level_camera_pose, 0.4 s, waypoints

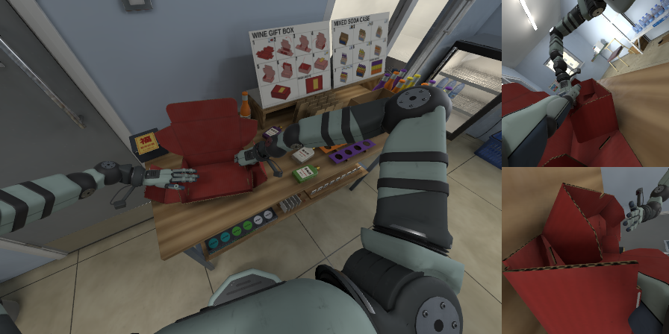R -13 519 432, 2 83 55, -99 10 -13, 4, tips 18 39 102, 18 48 103, 3 62 106, -10 62 102. L -251 513 304, 39 92 9, -90 40 -18, 22, tips 47 -87 63, 22 -120 81, 4 -124 91, -15 -121 82. Base. Camera 1366, 0 79 62, 100 0 0
R497630358502583555401510487004t500500500i500500500m500500500r500500500 L437628326539592509410540482022t500500500i500500500m500500500r500500500 B500500500

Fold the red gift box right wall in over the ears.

R497631358502584555401511487000t504524485i499481491m500499499 L436633327544589510412545483024t499500500i501500500m500495494
